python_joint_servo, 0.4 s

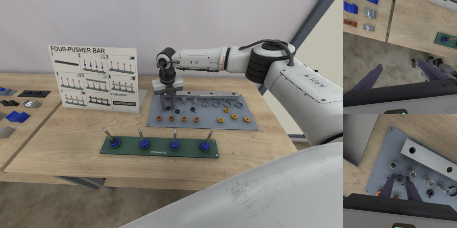R joints 88 25 -100 70 -88 79 -131, 560 -162 12, 0 0 -100, -8 -100 0, 38. L joints -12 118 22 97 118 -94 17, 392 442 257, 0 0 -100, 0 -100 0, 128. Torso joints 384. Base. Head -20 50. Camera 142 -26 481, 60 -22 -77, -34 -94 0
right.servo_j([1.538, 0.442, -1.750, 1.228, -1.531, 1.380, -2.279])
right.gripper.move(0.038)
left.servo_j([-0.216, 2.057, 0.390, 1.697, 2.061, -1.642, 0.292])
left.gripper.move(0.128)
torso.move(0.384)
base.move(0.000, 0.000, 0.000)
head.move(-0.349, 0.871)

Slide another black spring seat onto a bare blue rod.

right.gripper.move(0.000)
head.move(-0.347, 0.871)
